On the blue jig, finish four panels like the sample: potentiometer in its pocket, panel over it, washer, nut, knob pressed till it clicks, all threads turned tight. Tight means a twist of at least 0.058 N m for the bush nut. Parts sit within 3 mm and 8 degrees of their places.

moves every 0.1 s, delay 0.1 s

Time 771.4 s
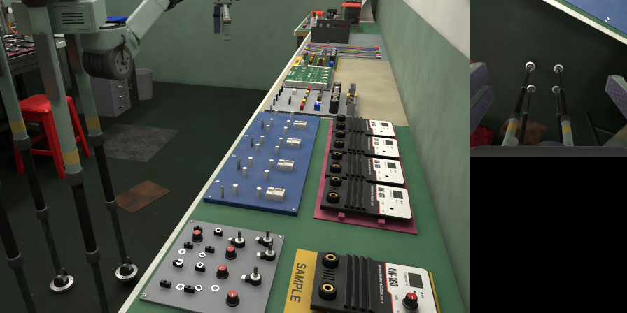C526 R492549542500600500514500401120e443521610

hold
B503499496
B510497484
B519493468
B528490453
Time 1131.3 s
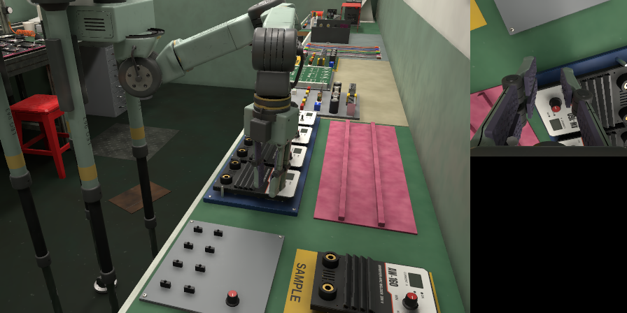C526 R514592401500600501417499556027e522532491

R484500448499499500500
R484500448499499500500
R484501448499498500500
R484500447
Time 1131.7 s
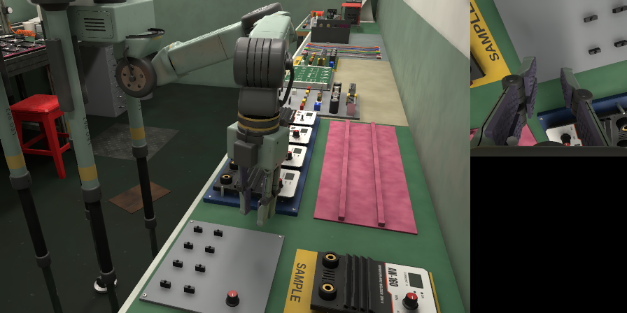C526 R507592380499600501416499554027e516534469

R484501446499499499500
R484503448499499499500
R486511456
R490520467499499500500
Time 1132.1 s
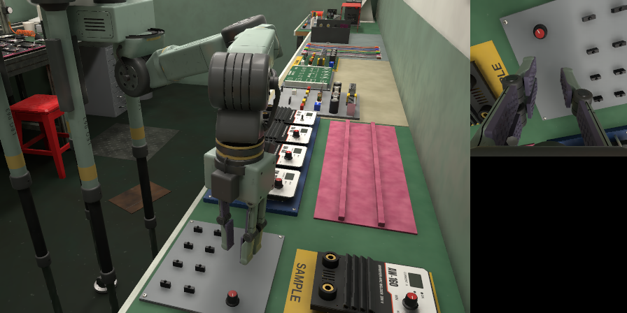C526 R500594358499600501415499553027e505538448

R496522481
R499520491
R501511498
R500505500
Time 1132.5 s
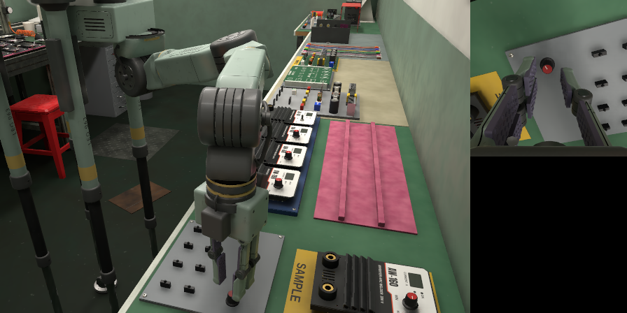C526 R499602353499600500415499552027e502543443

hold
hold
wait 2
R501507500
R502514500500500499500
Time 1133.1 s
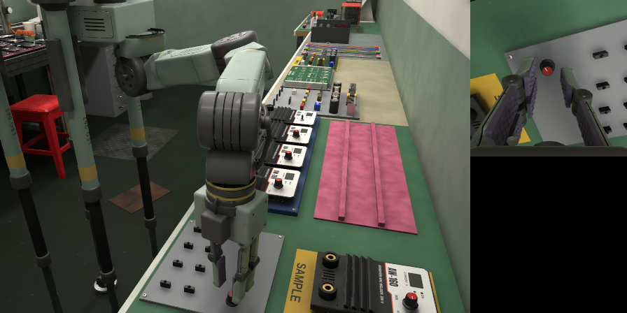C526 R499602353499600500415500552027e503543444

R501515500
R500511500
R500506500
hold
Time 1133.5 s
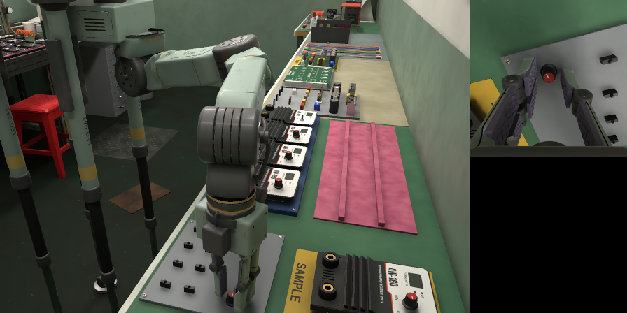C526 R499607353500600500415500552027e503545444

R500500500
R499499500500500500480
hold
R500500500
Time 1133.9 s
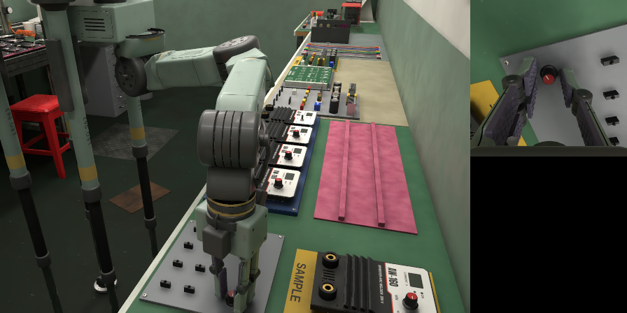C526 R499608353500600500415500552023e503545444

hold
hold
hold
hold
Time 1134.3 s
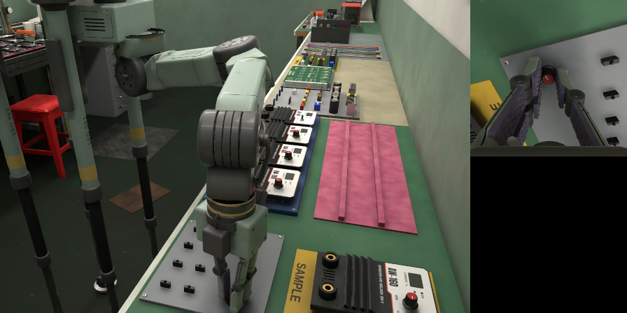C526 R499608353500600500415500552015e503545444

hold
hold
hold
R500485501
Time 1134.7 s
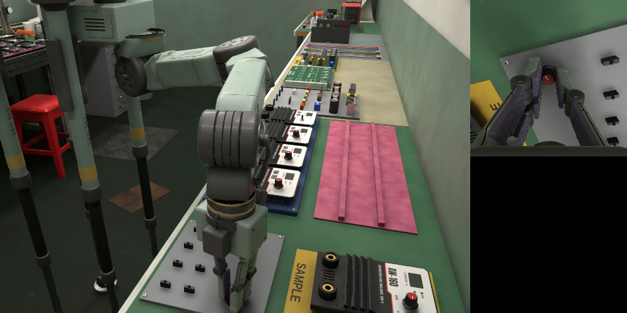C526 R499608353500600500415500552015e503545444

R501470503
R503462511
R507466521501501500500
R511477534
